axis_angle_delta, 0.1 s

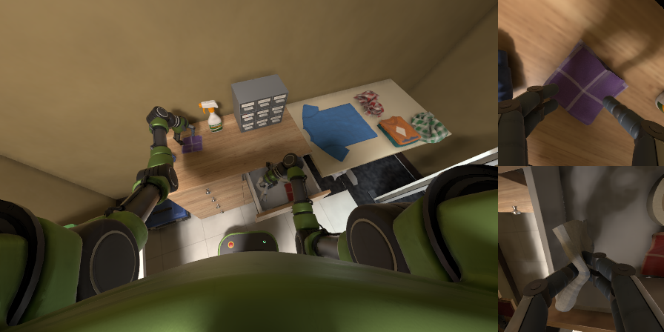R 410 -124 143, -5 18 -98, 24 -95 -19, 0, tips 0 -5 146, 12 6 148, -12 5 148. L 709 308 224, 0 -1 -100, 66 -75 0, 59, tips 0 38 145, 12 -37 146, -12 -38 146. Base. Camera 97 -4 1015, 45 -4 -89, -8 -100 0

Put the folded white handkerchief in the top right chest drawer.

right position: 0.1 -0.6 -2.3; rotation: 0.97 0.24 0.00 6.6; thumb: 0.0 2.4 -1.4; index: 0.0 -2.1 -1.1; middle: 0.0 -2.2 -1.1
left position: 0.3 -0.2 -0.6; rotation: -0.01 0.02 -1.00 3.5; gripper: 5.9; thumb: 0.0 0.1 0.0; index: 0.0 -0.1 0.0; middle: 0.0 0.0 0.0
base: 0.0 0.0 0.0
